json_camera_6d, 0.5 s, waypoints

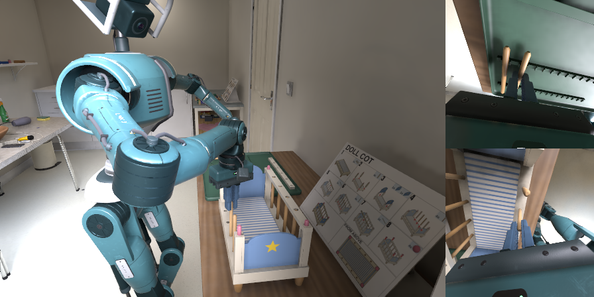R 23 154 698, 1 94 35, -87 18 -46, 8. L -10 46 1404, -35 89 29, 12 35 -93, 9. Base. Camera 1352, 0 -94 -35
{"right": {"position": [0.023, 0.154, 0.698], "rotation": [0.492, 0.304, -0.816, -0.870, 0.177, -0.459], "gripper": 0.008}, "left": {"position": [-0.010, 0.046, 1.404], "rotation": [0.927, 0.294, 0.234, 0.123, 0.350, -0.929], "gripper": 0.009}, "base": [0.000, 0.000, 0.000]}

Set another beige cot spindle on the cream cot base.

{"right": {"position": [0.023, 0.155, 0.698], "rotation": [0.492, 0.303, -0.816, -0.870, 0.179, -0.459], "gripper": 0.025}, "left": {"position": [-0.010, 0.046, 1.404], "rotation": [0.927, 0.294, 0.233, 0.123, 0.350, -0.929], "gripper": 0.000}, "base": [0.000, 0.000, 0.000]}
